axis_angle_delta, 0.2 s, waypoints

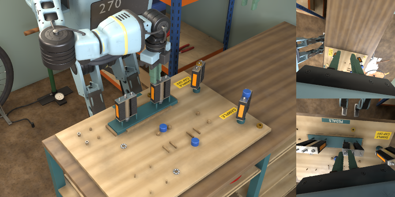R 378 -67 993, 0 0 -100, -31 95 0, 15. L 436 299 1177, 0 0 -100, 100 2 0, 32. Base. Camera 1187 -723 1762, -61 47 -64, 61 79 0

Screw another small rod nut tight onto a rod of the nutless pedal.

right position: 0.0 0.0 -0.6; rotation: 0.00 0.00 1.00 26.1
left position: 0.0 0.0 -0.1; rotation: 0.22 0.95 -0.22 0.1
base: 0.0 0.0 0.0
